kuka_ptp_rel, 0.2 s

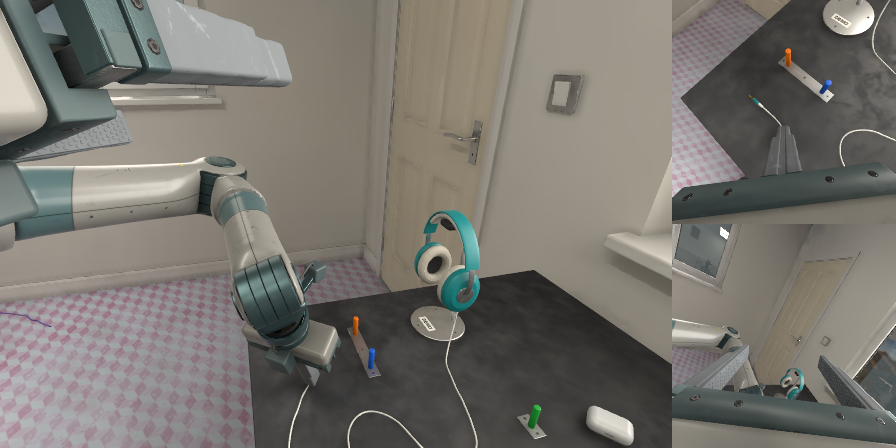R joints 69 6 -30 138 -126 81 15, 462 118 478, 37 93 -7, 89 -33 32, 128. L joints 78 48 -90 123 -118 103 135, 544 311 16, 19 35 -92, 88 -48 0, 0. Torso joints 592. Camera 540 -145 503, 9 91 -41, 100 -9 1

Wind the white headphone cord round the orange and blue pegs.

L: PTP_REL {A1 0.57, A2 0.02, A3 0.43, A4 0.24, A5 0.75, A6 0.57, A7 -0.03}
